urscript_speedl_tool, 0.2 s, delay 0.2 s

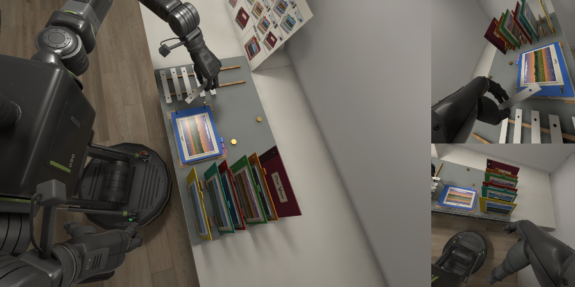R -178 488 -19, -41 88 25, 89 44 -9, 96, tips 15 -12 123, 23 106 124, 6 106 125, -10 40 66, -22 39 60. L 25 687 458, 0 100 0, -75 0 66, 16, tips 14 -32 125, 24 -63 126, 6 -63 125, -10 -42 57, -22 -42 51. Base. Camera 1592, 9 94 32, 100 -9 0

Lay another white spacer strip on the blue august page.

speedl(in_tool([0.000, 0.000, 0.000, 0.00, 0.00, 0.00]), a=5) # right
rq_move(0) # right
set_thumb([0.000, 0.000, 0.000]) # right
set_index([0.000, 0.000, 0.000]) # right
set_middle([0.000, 0.000, 0.000]) # right
set_ring([0.000, 0.000, 0.000]) # right
set_little([0.000, 0.000, 0.000]) # right
speedl(in_tool([0.079, -0.032, 0.017, -0.01, 0.01, 0.69]), a=5) # left
rq_move(252) # left
set_thumb([0.000, 0.000, 0.000]) # left
set_index([0.000, 0.000, 0.000]) # left
set_middle([0.000, 0.000, 0.000]) # left
set_ring([0.000, 0.000, 0.000]) # left
set_little([0.000, 0.000, 0.000]) # left
set_base([0.000, 0.000, 0.00])
